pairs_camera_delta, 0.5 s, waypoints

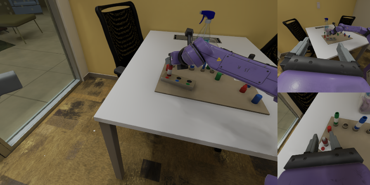R 158 -150 629, -16 -11 98, 98 -12 15, 38. L -227 -43 210, 62 -45 65, 76 55 -34, 94. Base. Camera 1127, 0 -76 -65

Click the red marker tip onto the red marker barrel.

R: position x=+179 y=+58 z=-76 rotation rx=-0.9 ry=+15.9 rz=+13.6 | L: position x=+0 y=+0 z=+0
